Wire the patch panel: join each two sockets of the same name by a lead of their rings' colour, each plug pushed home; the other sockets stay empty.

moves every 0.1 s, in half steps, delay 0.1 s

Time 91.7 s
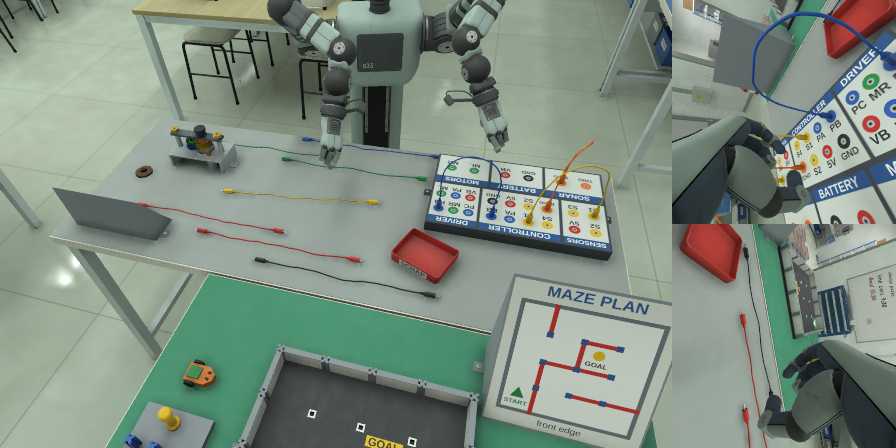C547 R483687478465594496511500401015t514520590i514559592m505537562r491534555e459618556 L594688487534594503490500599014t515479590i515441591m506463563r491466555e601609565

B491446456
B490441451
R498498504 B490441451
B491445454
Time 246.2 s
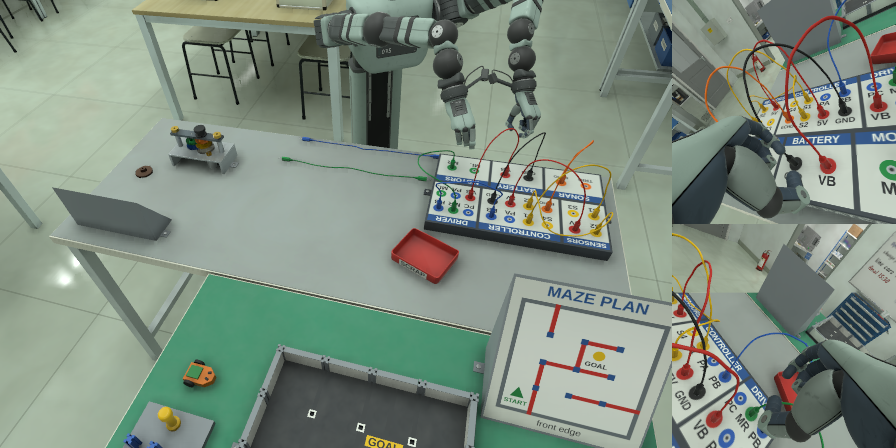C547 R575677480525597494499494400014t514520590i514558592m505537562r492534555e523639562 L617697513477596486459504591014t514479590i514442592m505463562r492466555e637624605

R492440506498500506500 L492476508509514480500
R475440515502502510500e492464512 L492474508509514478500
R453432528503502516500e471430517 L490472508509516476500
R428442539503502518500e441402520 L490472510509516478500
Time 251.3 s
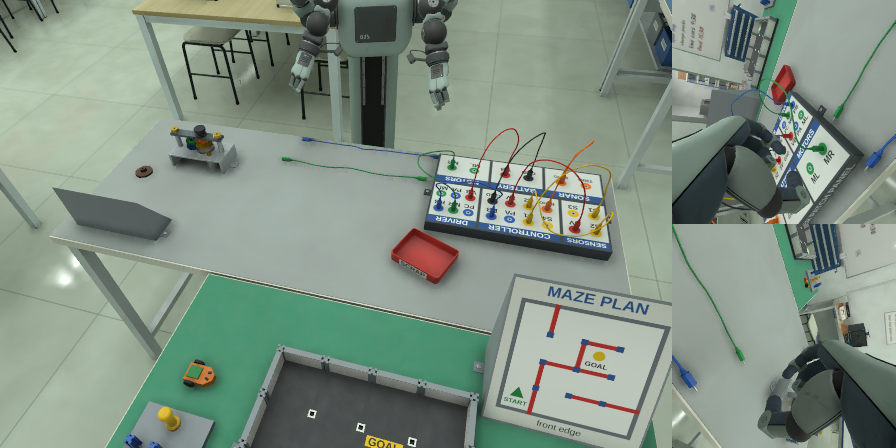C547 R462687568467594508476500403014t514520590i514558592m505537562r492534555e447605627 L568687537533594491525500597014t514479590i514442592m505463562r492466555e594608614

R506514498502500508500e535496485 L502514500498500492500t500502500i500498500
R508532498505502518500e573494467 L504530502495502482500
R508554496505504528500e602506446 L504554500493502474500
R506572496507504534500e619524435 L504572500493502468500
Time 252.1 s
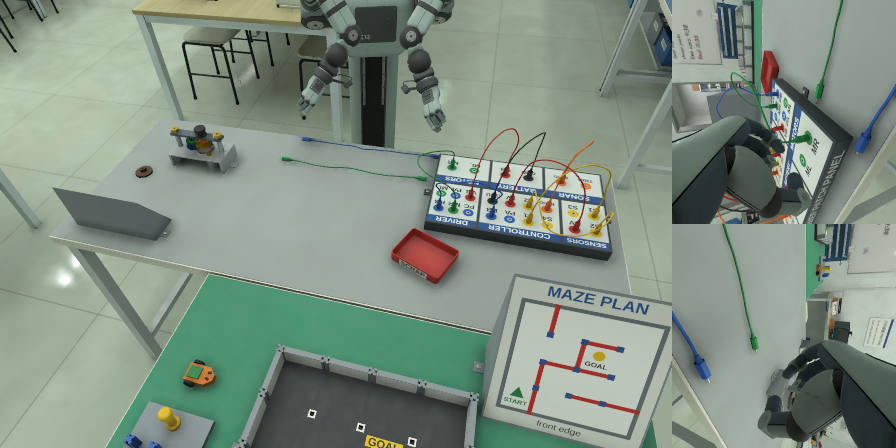C547 R463706566441579518472501404014t514520590i514558592m505537562r492534555e479612610 L570707535559579484526500597017t514481590i514440592m505463562r492466555e576617603

R502568502502502512500 L500566504498502488500
R500550502500500504500 L500550502
R500524504 L500526502
R500508504
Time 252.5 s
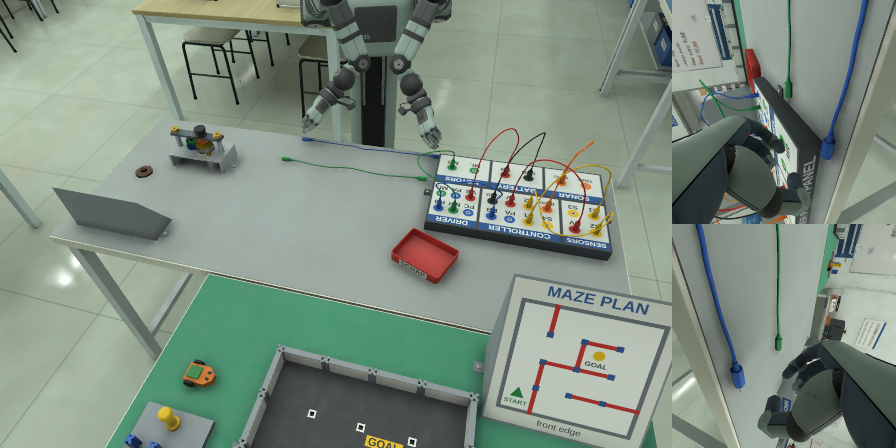C547 R463722566433572520471500404014t514520590i514558592m505537562r492534555e490626601 L570722535567572482527500596017t514481590i514440592m505463562r492466555e567629596

hold
hold
R498516502 L500516504
R498536502 L500536504498500498500
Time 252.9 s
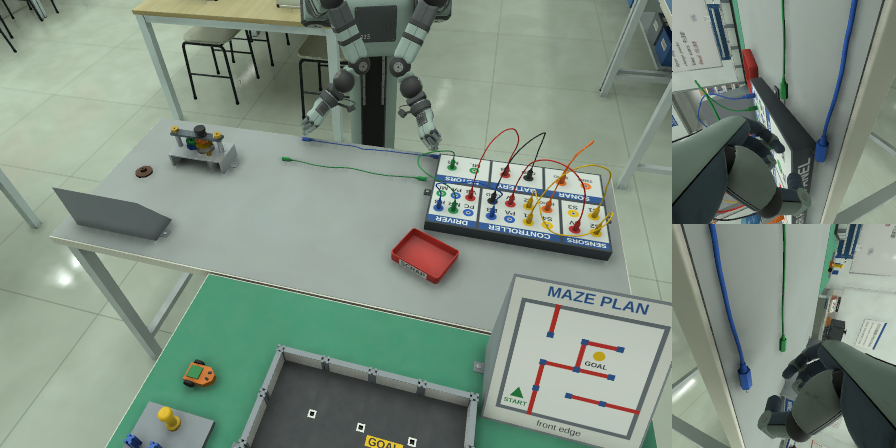C547 R463722566433572520471500404014t514520590i514558592m505537562r492534555e490628600 L570722536567572481527500596017t514481590i514440592m505463562r492466555e566630596

R498546500 L500546504
R498542500498500500500 L500542502500502500500
R500532502 L500532502
R500522504 L500520504
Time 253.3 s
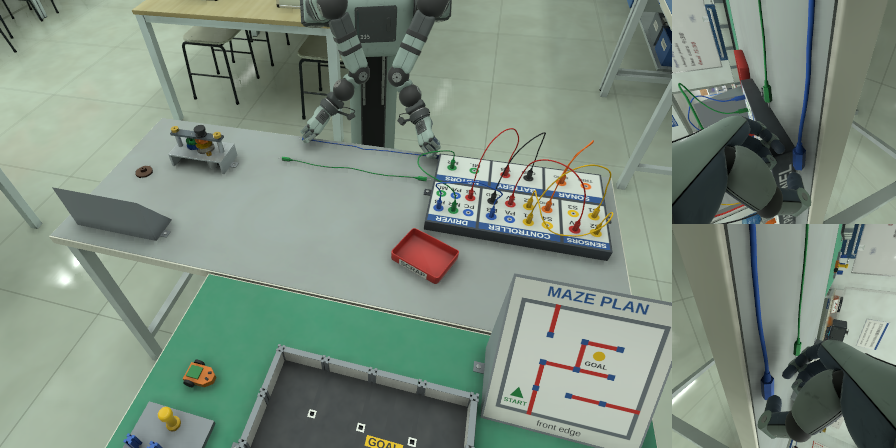C547 R463731566433572520471500404014t514520590i514558592m505537562r492534555e492635597 L570731536567572481528500596017t514481590i514440592m505463562r492466555e564636593

R500510504 L500510504
hold
hold
R498502502t500500501 L500500500
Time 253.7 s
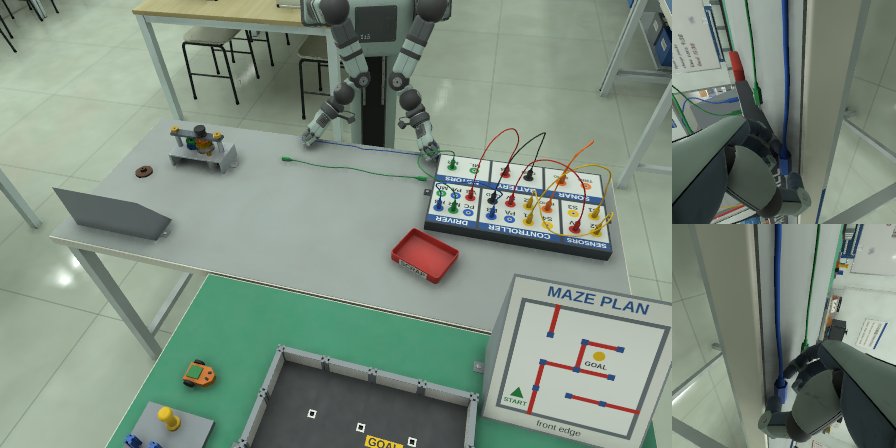C547 R463733566433572519471499404015t514520590i514558591m505537562r492534555e493636597 L570733536567572481528500596017t514481590i514440591m505463562r492466555e564638593

Rt500501501i500498500 L502500500t500499500i500502500
Rt501504500i501495500 L502500500t500495500i500505500
R498502502t501505500
Ri500495500 Li500505500
Ri501495500 Li501505500
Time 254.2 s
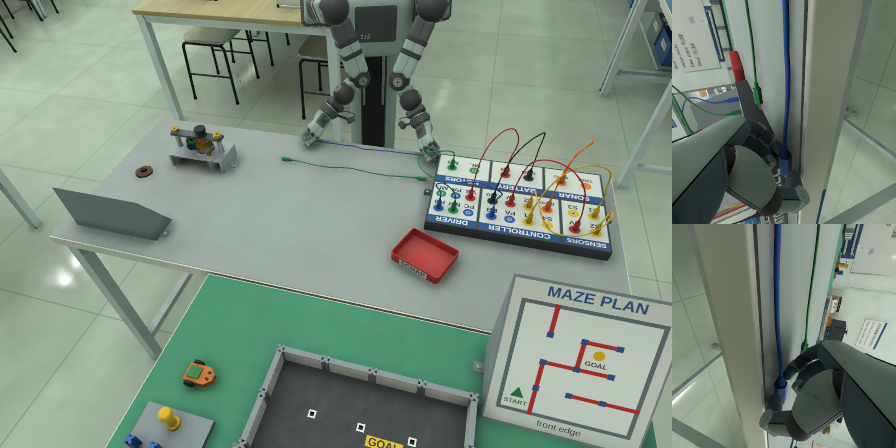C547 R462733566433572519471499404009t514524590i515555591m505537562r492534555e492636597 L570733536567572480528500596011t514477590i514444591m505463562r492466555e564638593

Lt500499500
Rt501502500i501495500 Lt500498500i500505500
Lt500497500i500505500
Rt500503500i500496500 Lt500497500
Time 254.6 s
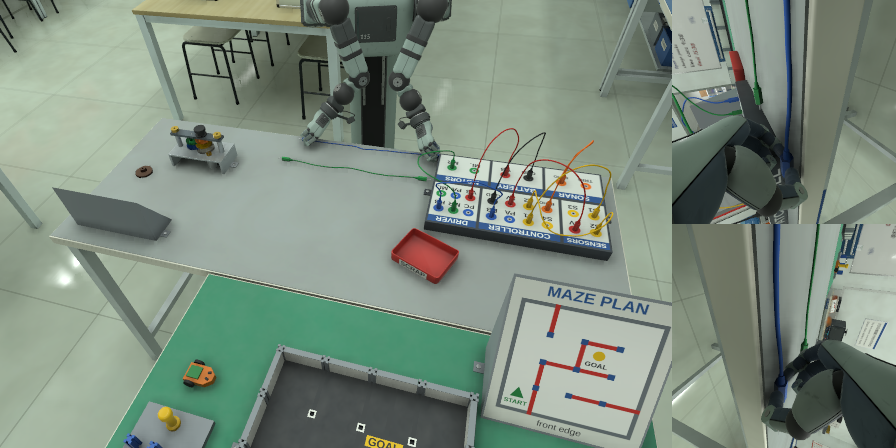C547 R462733566433572519471499404005t514526590i515551591m505537562r492534555e492636597 L570733536567572480528500596006t514475590i515449591m505463562r492466555e564638593

Rt500501499i500498499 Lt500497500i500505500
Rt501508496i501492495m500500498r500500498 Lt501498499i501503499
Rt502514492i503486491m500500497 Lt501492496i502509495m500500498r500500498
Rt502515492i503486491r500500497 Lt502485492i503514491m500500497
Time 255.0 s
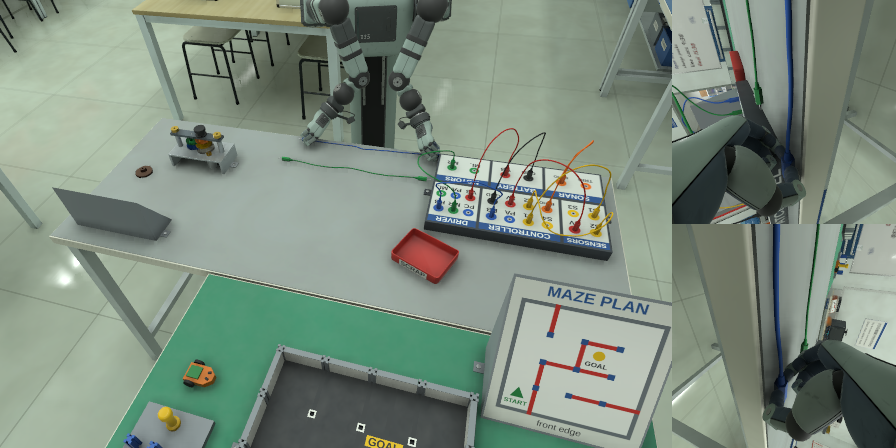C547 R462733566433572519471499404003t514527590i515550591m505537562r492534555e492637597 L570733536567572480528500596004t514474591i515451592m506463562r492466555e564638593

Rt503515492i503485492m500500497 Lt502485491i503515490r500500497
R500500502r500500498 L500498502t502483491i503515491m500500497
R502492502t502514493m500500497r500500498 L498492502t502484492r500500498
R504482502r500500498 L496480502t502486493i503514492m500500497r500500498
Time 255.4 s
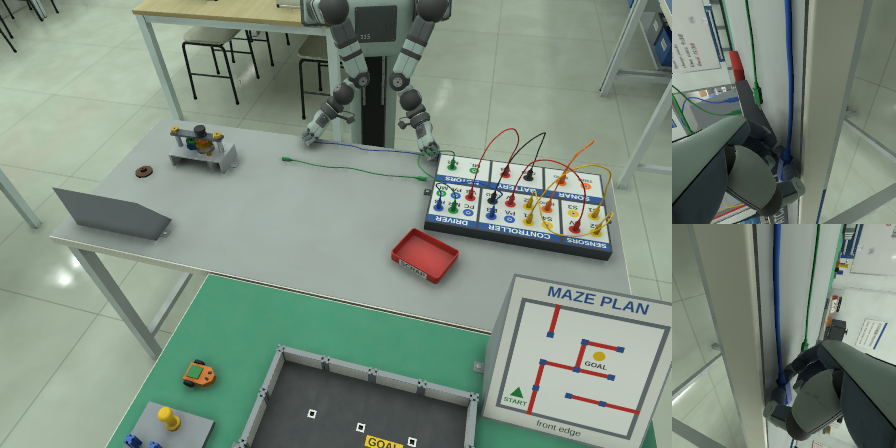C547 R462733566433572519471499404001t515529589i516548590m505537558r492534552e492636597 L570733536567572481528500596001t515472589i516452591m506463559r492466552e564638593

R508462500t501513494i503487492m500500497r500500498 L490460504t501491496i502510495r500500498
R514442497500500496500t500508496i501491495r500500498 L490442506500500504500t500494497i501507496m500500497r500500498
R518424495497498486500t500505498i501494497m500500498r500501498 L494424502505500516500r500500498
R520412489497498476500m500501498r500501498 L502412498509500526500m500500498r500499498e579426533
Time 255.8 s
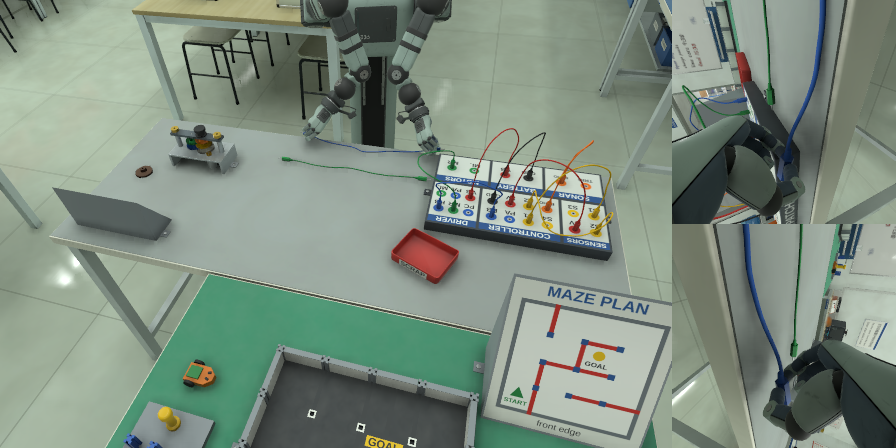C547 R465724565435574519472500404001t515529589i515548591m505537554r492534549e490626601 L569725536565573481528500596002t515472590i515452591m506463555r492466550e568627597

R519410487497498470500 L506410496513500533500t501492497i502508496m500500498
R519412485495496468500r500501499e420428551 L508414496515498535500t500493497i501507496m500499498r500499499
R519416485495496468500 L508416494515500535500r500499499
R517418485497498468500 L508416494513500535500i501507496
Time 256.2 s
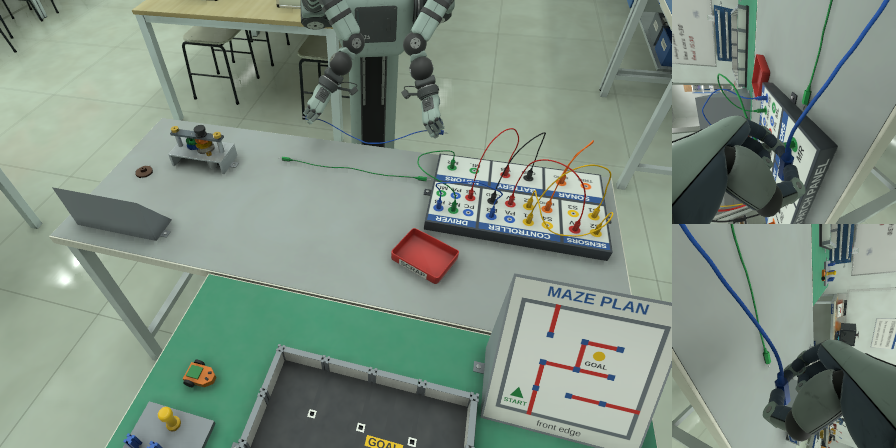C547 R469709562449585515474502403002t515528590i515548591m505538553r492535548e478612610 L569709535549586488527497596002t515472590i516452591m506463553r492465548e583617603

R517418485497498468500 L510416494513498535500
R517416487497498468500 L510418496514498537500
R517416487497498468500 L510418494514498537500
R519418485497498468500 L510418494513498535500
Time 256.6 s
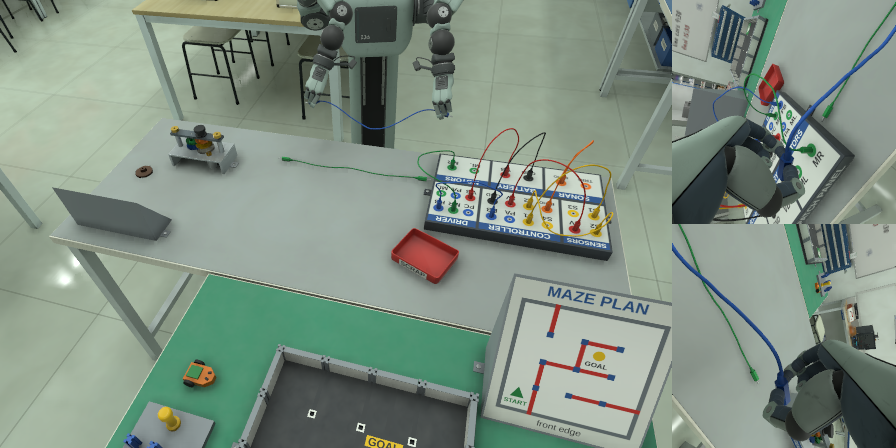C547 R473692559470595512476505403002t515528590i515548591m505538553r492536547e464603622 L570692534525597498528494596002t514472590i515452591m506462553r492465547e599611612

R519420485497498468500 L510418494515498535500
R517418485497500466500 L510418494515496535500
R519418485497500466500 L510418494515496535500
R523424483499500466500 L510424494513496533500
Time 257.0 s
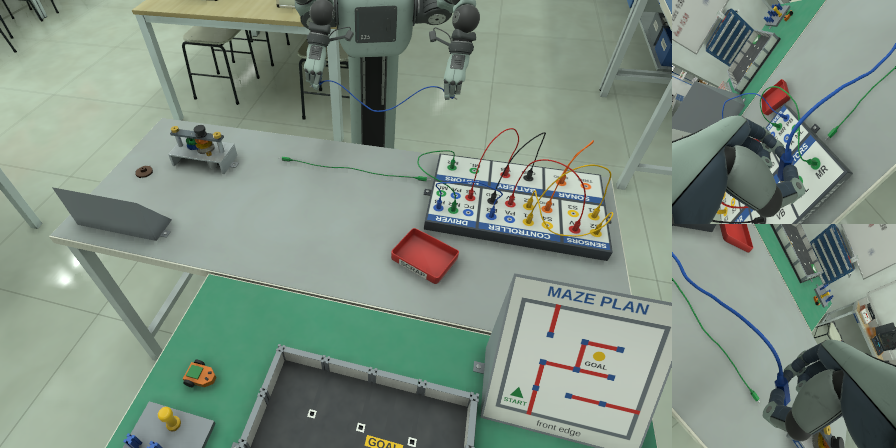C547 R478675555493599509479507403002t515528590i515548591m505538553r492536547e454600631 L572675532499600509528491596002t514472590i515452591m506462553r492465547e607611616

R539442470499498464500 L516442489511496532500
R554464458499498464500 L523464483511498528500
R568486445498500462500 L529484477511498524500
R574498441498500462500t500508496i501492495 L531498475509498520500
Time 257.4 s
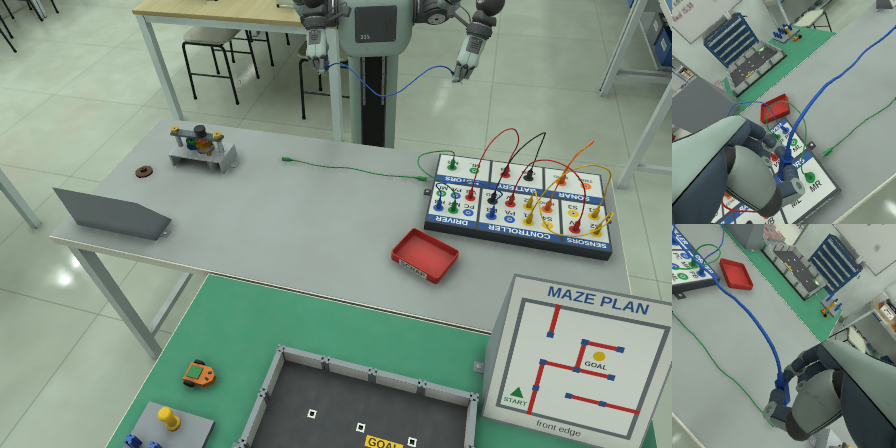C547 R489662547521597507483511402002t515528590i515548591m505538553r492536547e449604628 L575662530475595519528488595002t514472590i515452591m506462553r492465547e610615613

R562502451499500468500t501510495i502491494 L525502479505498514500
R545500468497500478500t501512494i503489493 L517498487502498510500
R523498487498502488500t501510495i502490494r500501499 L508496498
Rt500506498i501494497
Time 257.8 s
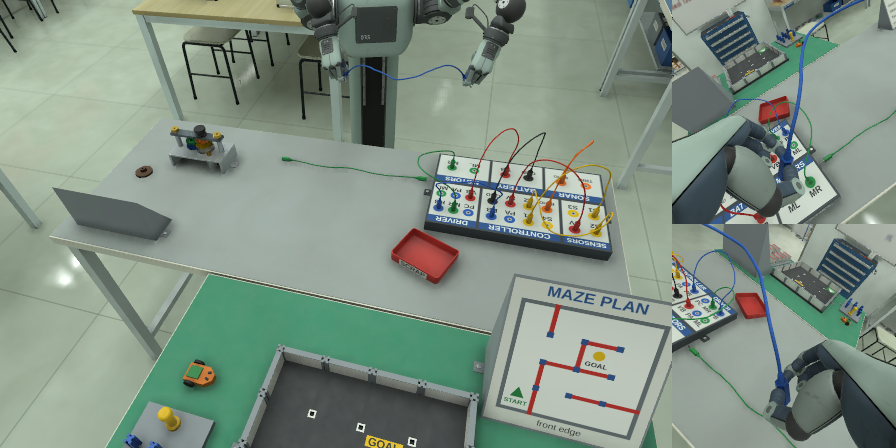C547 R500662538539592506485513402002t515528590i515548591m505538553r492536547e450607621 L579662525466591522528487595002t514472590i515452591m506462553r492465547e611618611

L498498504500500500500
hold
hold
hold
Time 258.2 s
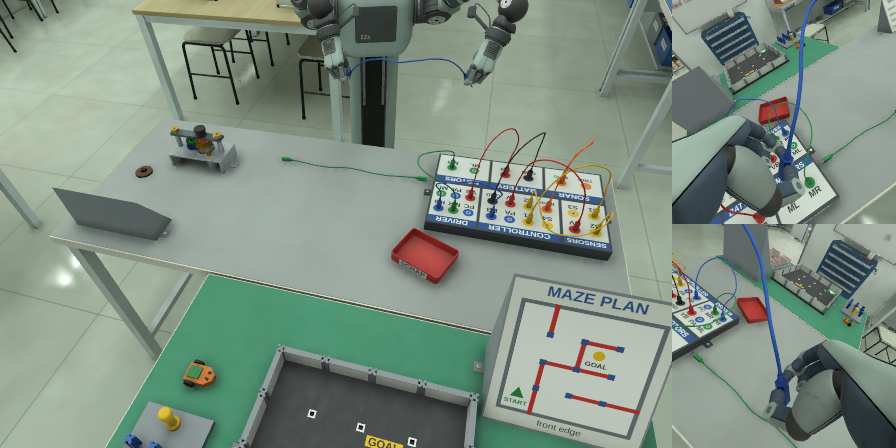C547 R501662537541591506484513402003t514528590i515548591m505538553r492537546e450608621 L580662525465591523528487595002t514472590i515452591m506462553r492465547e611619610

R498498502
hold
L496498502
hold
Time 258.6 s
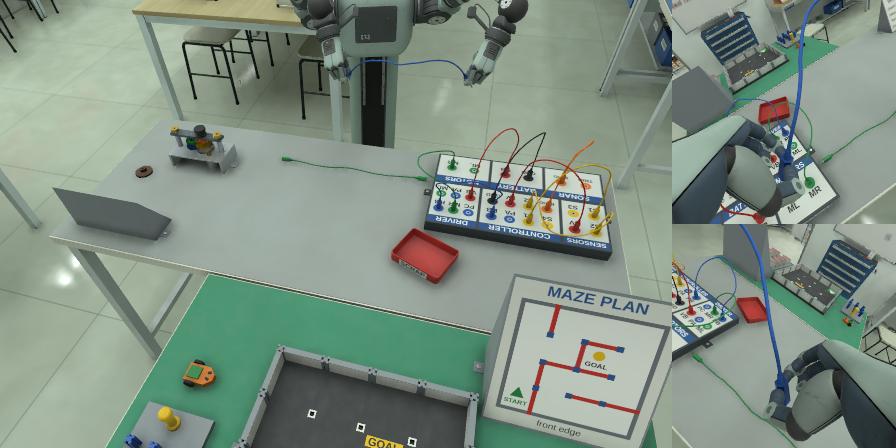C547 R501662537541591506484513402003t514528590i515548591m505538553r492537546e450608621 L580662525465591523528487595002t514472590i515452591m506462553r492465547e611619610

hold
hold
L500498504
B504504498
B510511494
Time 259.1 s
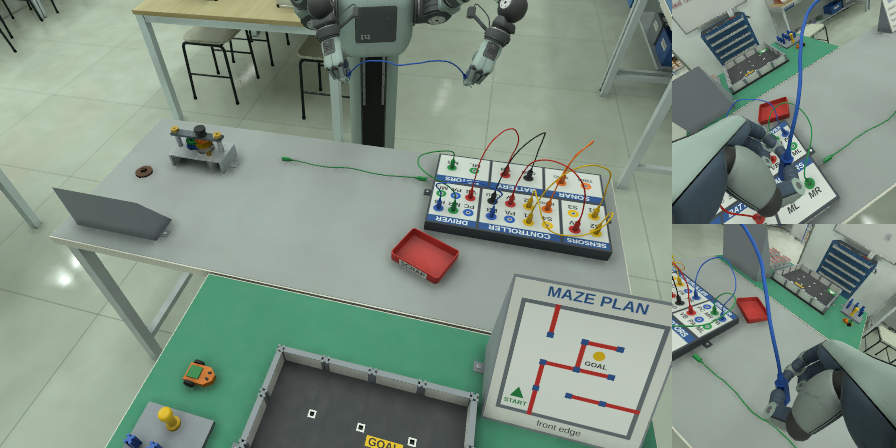C547 R501662537541591506484513402003t514528590i515548591m505538553r492537546e451608620 L579662525465591523528487595002t514472590i515452591m506462553r492465547e611619610

B518520489
B525528484
B531535480
B536540477
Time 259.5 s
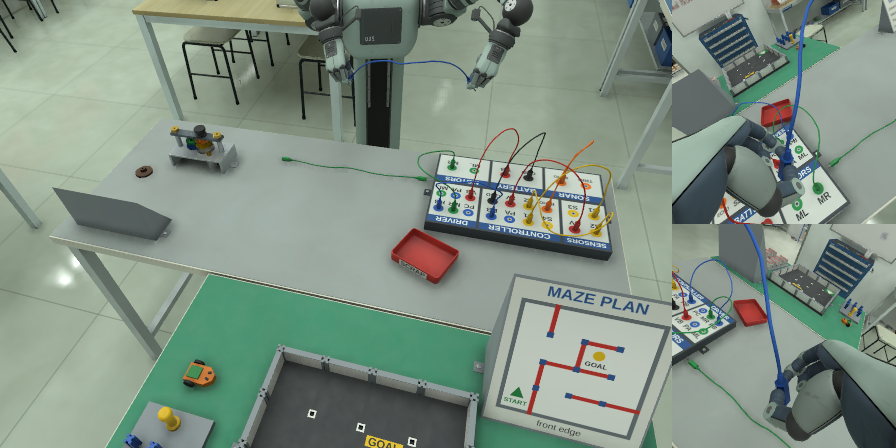C547 R504662530541591504481513403003t514528590i515548591m505538553r492537546e459608613 L582662515466591524532487594002t514472590i515452591m506462553r492465547e618619596

B541545475
B544548473
B546550471
B547551471
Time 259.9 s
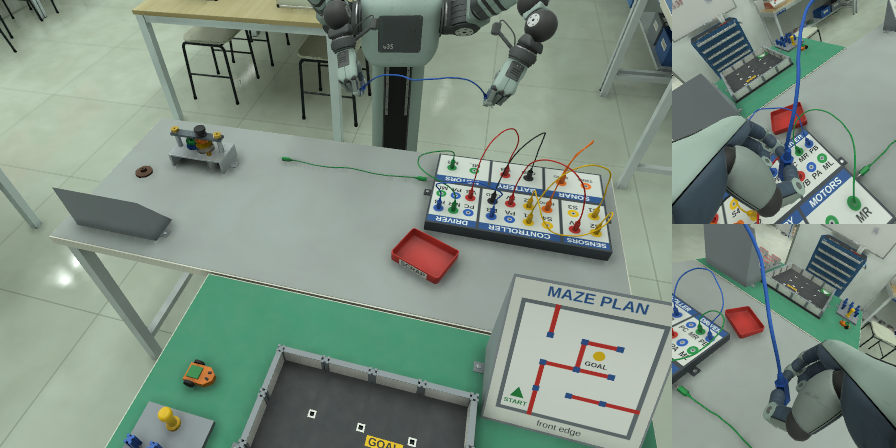C547 R512662514541591501473513405003t514528590i515548591m505538553r492537546e473608600 L588662493468591526539487591002t514472590i515452591m506462553r492465547e630619570

B547551471
B545549472
B541546474
B537541477
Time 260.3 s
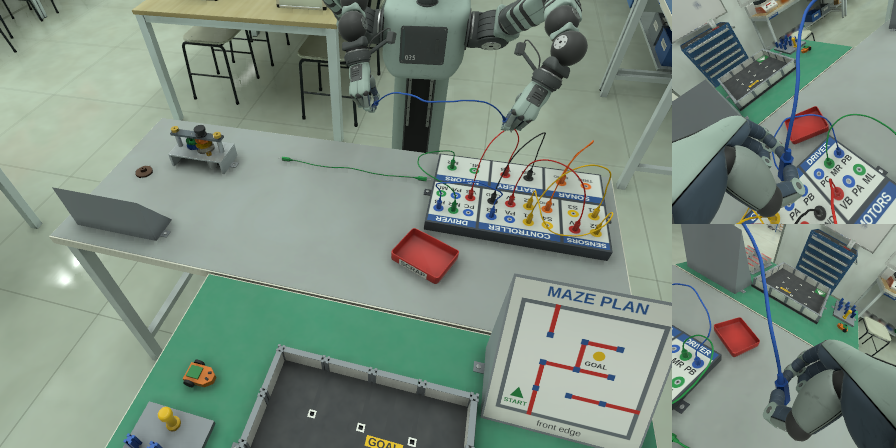C547 R518662497541591498466513407003t514528590i515548591m505538553r492537546e483608589 L593662471470591529545487588002t514472590i515452591m506462553r492465547e639619549

B532536480
B526529483
B519522487
B512514492
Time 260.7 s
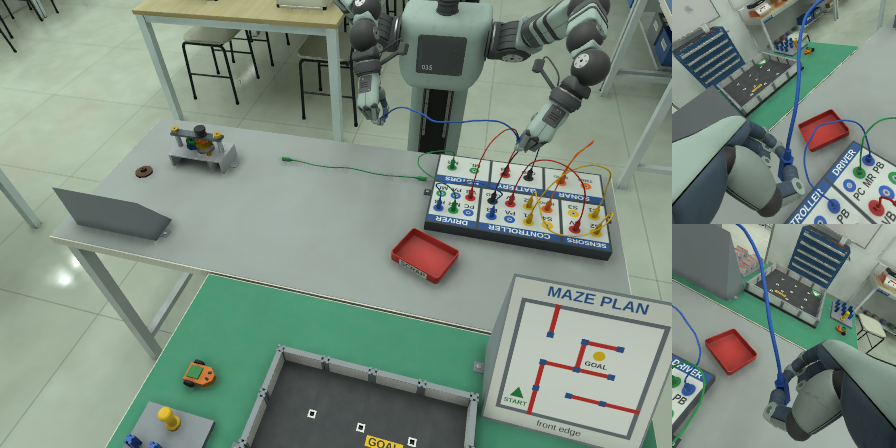C547 R522662484541591495461513409003t514528590i515548591m505538553r492537546e493608578 L595662453472591531551487585002t514472590i515452591m506462553r492465547e646618528

B506506497
hold
hold
hold
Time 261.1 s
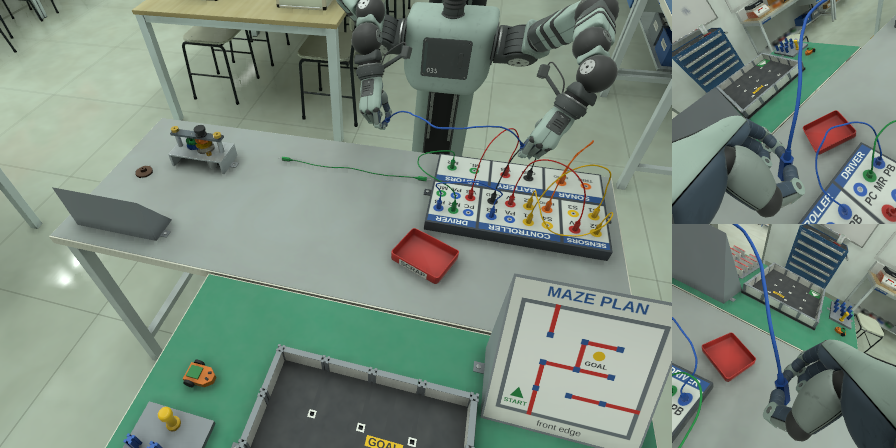C547 R523662481541591495459513410003t514528590i515548591m505538553r492537546e495608575 L595662449472591531552487585002t514472590i515452591m506462553r492465547e648618523

hold
hold
hold
hold
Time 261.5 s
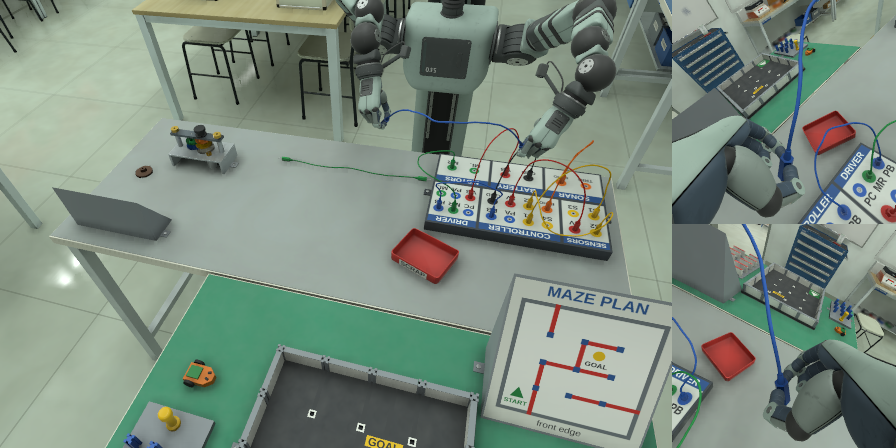C547 R523662481541591495459513410003t514528590i515548591m505538553r492537546e495608575 L595662449472591531552487585002t514472590i515452591m506462553r492465547e647619523

hold
hold
hold
R504474502498502496500 L502476502502502506500
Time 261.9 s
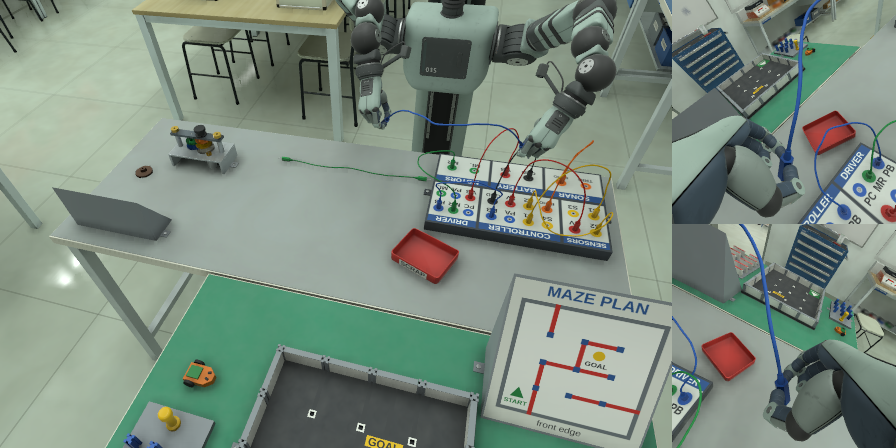C547 R523662481541591495459513410003t514528590i515548591m505538553r492537546e495608575 L595662449472591531552487585002t514472590i515452591m506462553r492465547e647619523

R516452503496502492500 L502454506504504510500
R546448506494504488500 L509450514506504512500
R576462509491506486500 L515460519506504512500
R594478508491506486500 L519476519504504510500
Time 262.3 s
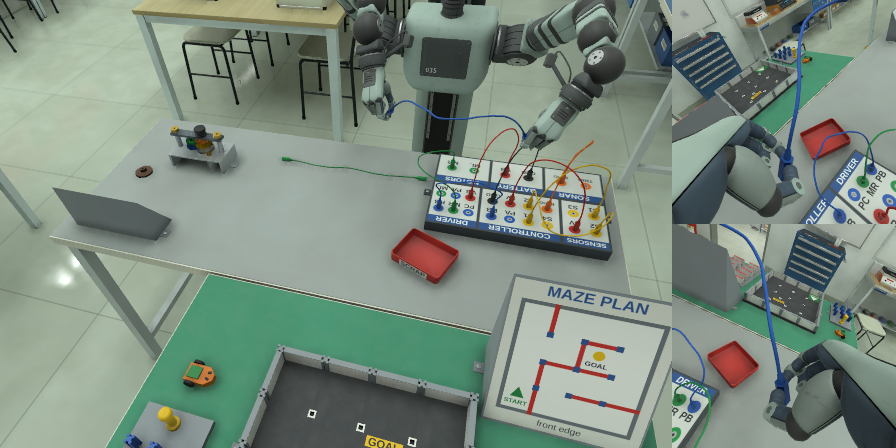C547 R527655481546589492459513410003t514528590i515548591m505538553r492537546e496606576 L595655450468588534554488583002t514472590i515452591m506462553r492465547e647618523

R602492506491506486500 L519490519502504506500
R602500506491506484500 L517500521504502506500
R600502508491506484500 L517504523504502506500
R600504508491504486500 L517510523504502508500
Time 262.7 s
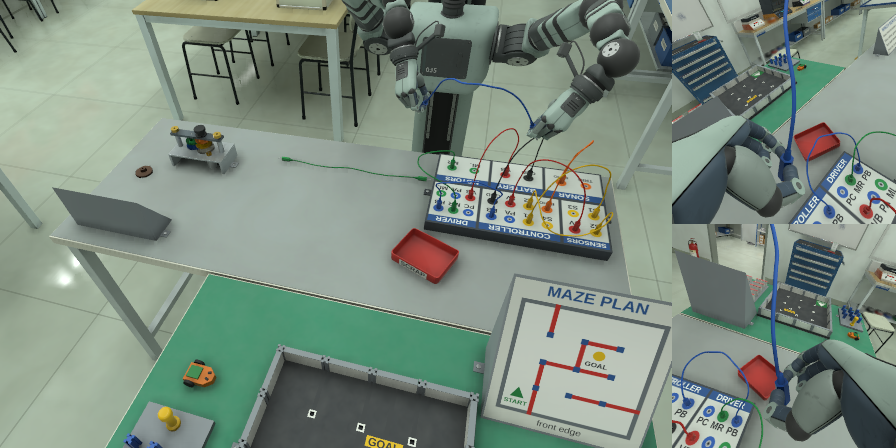C547 R548652481554583484456511411003t514528590i515548591m505538553r492537546e502605574 L599652453464585538557488581002t514472590i515452591m506462553r492465547e652618525

R598512508491504486500 L517522521504504510500
R584536507489506482500 L515540515506506512500
R564564505489506482500 L508558512509506514500
R534588505489506482500 L502578508511506518500
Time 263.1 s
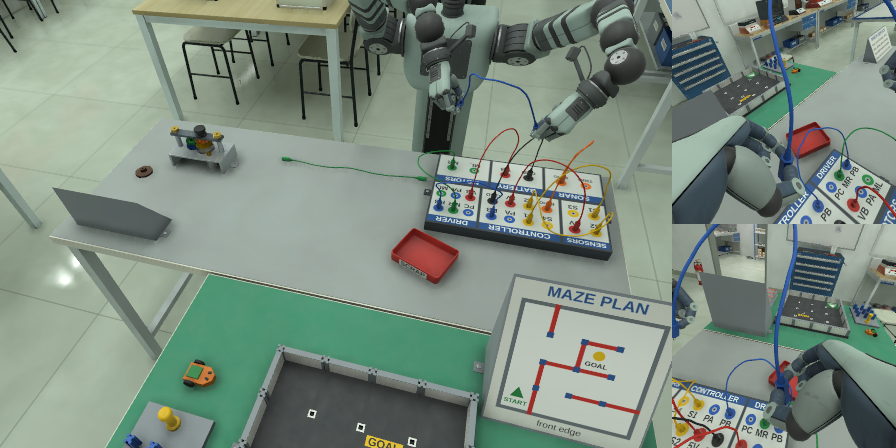C547 R568655481561575476453510412003t514528590i515548591m505538553r492537546e509605569 L603657457459581542560489579002t514472590i515452591m506462553r492465547e660621526

R514598503491506484500e486544453 L498592504513508519500
R502602504491506486500 L498600502513508519500
R502602502489504486500 L498602502513508519500
R502600504489504486500 L500602504513508519500
